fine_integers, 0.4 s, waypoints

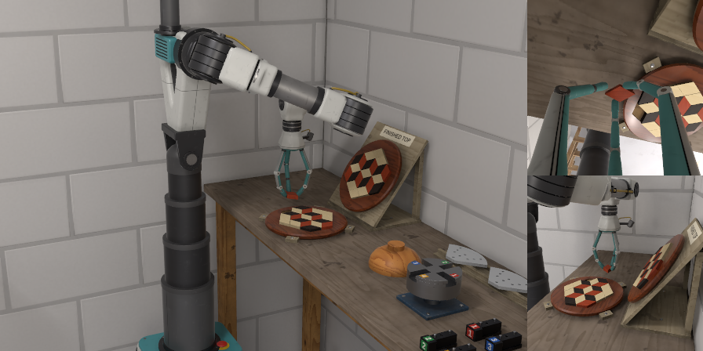R 363 22 853, -1 -1 -100, -22 -97 1, 34, tips 0 -22 199, 21 12 200, -21 12 200. Base. Camera -618 -1912 1596, 40 87 -30, 91 -42 0
36327,2200,85256,31120,-3508,-198,3410,0,-2243,19939,2051,1221,20020,-2081,1206,20003,0,0,0

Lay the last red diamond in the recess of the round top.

35074,657,85839,30961,2177,-705,1862,0,-2265,19944,1655,1107,19920,-1673,1095,19906,-11,6,2
